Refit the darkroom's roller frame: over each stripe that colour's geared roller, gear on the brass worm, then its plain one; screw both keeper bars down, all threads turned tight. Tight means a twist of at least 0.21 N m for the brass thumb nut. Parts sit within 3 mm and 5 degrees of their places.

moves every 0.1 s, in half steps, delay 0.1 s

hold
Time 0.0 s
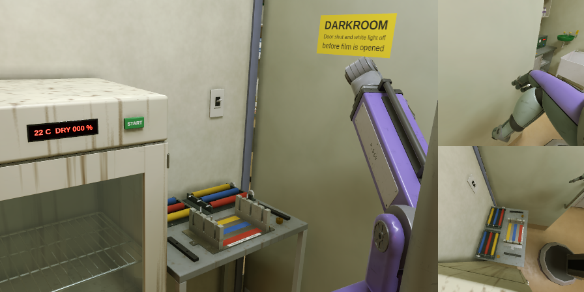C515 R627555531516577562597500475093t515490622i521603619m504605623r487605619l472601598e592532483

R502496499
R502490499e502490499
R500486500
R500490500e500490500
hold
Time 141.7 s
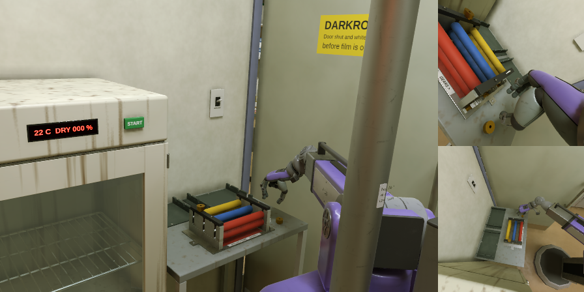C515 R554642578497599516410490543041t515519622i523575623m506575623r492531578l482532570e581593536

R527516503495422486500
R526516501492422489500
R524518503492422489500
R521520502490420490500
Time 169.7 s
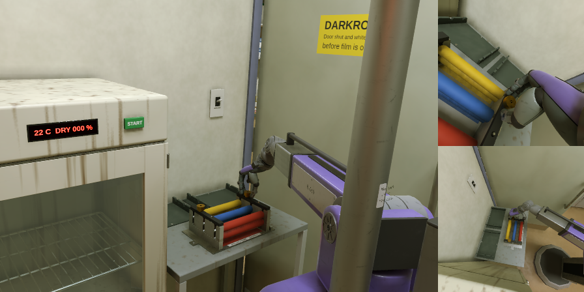C515 R531639582501600499429501570032t515524622i524571623m506571623r492531578l482533570e556588541

R500496500500384503500
R502498499500384503500
R502498499498384504500
R502498499498386504500
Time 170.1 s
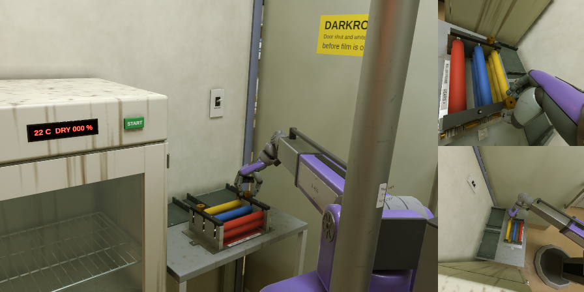C515 R531639582501600500400501500032t515524622i524571623m506571623r492531578l482533570e560588560

R500496500498384501500
R500496500498392501500
R500496500498428501500
hold
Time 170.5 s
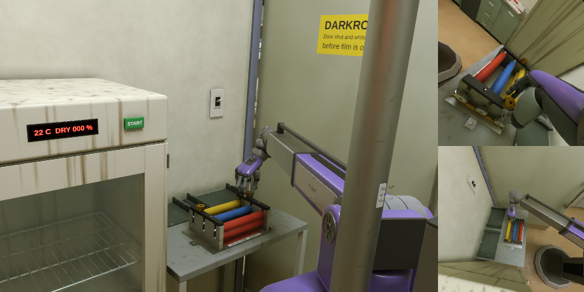C515 R531639582500600500428500431032t515524622i524571623m506571623r492531578l482533570e552588579

hold
hold
R502498499
Rt500504500i500499500m500497500
Rt500506500i500497500m500495500
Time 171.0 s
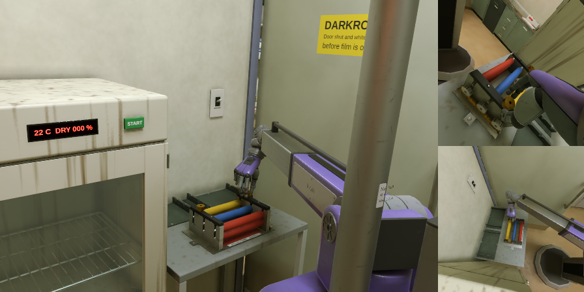C515 R531639582499600499438499422032t515524622i524571623m506571623r492531578l482533570e549588581

hold
Rt500500499i500497500m500496500
Rt500499499i500497500
R500498497500502500500
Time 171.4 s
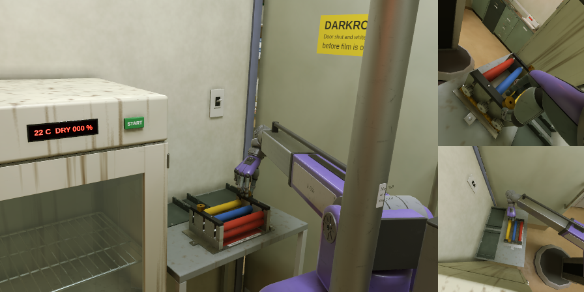C515 R531639582499600499438499422025t515527622i524567623m506566623r492531578l482533570e549588581

R500498497500518500500t501506499i500499500m500497499
R500498497500542500500t502520494i499494498m499491496r500499497l501499498
R500498497500570500500t504531487i498487496m499485493r500499496l501499496
R500498497500592500500t505533485i498487496m499483492r500499496l502499496
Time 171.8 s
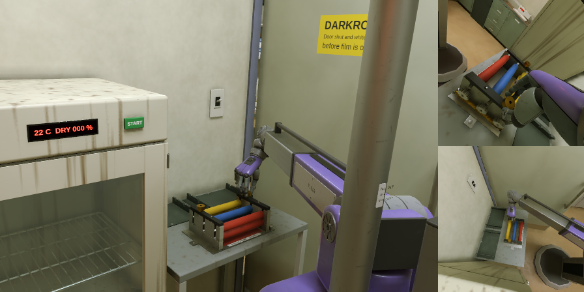C515 R531639582500600499420499440019t514529621i523563622m506564622r492530576l482532568e554588577

R500496497500606500500r500499496l502499496
R499496498500614500500t505530486r500499496l502500496
R499496498502614499500t504528487i499489497m500484493r500499496l501499496
R499496498502612499500t503525489i499490497m500486494r500499496l501499496
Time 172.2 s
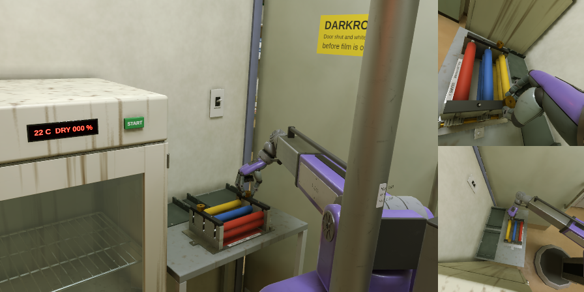C515 R531639582500600499400500500018t515530621i523563622m505564622r492529573l484531563e560588564

R499498498502614499500t503522491i499492498m500488495r500499496l500499496
R499498498502614499500t502520492i498493498m500490496r500499496
R500496497502614499500t502518494i498495499m500491497r500499496l500500498
R500498497502614499500t502516495r500500496l500501498
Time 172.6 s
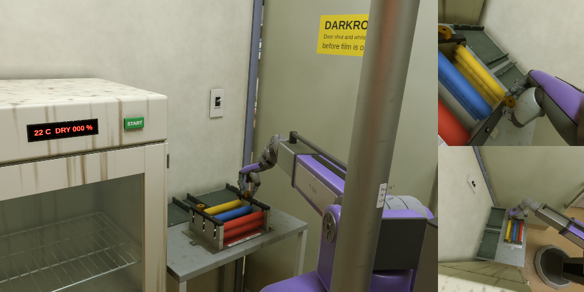C515 R531639582500600498428501569019t515530621i524564622m506564622r492528568l483530559e558588544

R500498500502614499500t502515495i499495499
R500498500502614499500t502514496m500491497r500500497
R500498500500612497500t502513496m500490497r500500497
R502498499500614497500r500501498
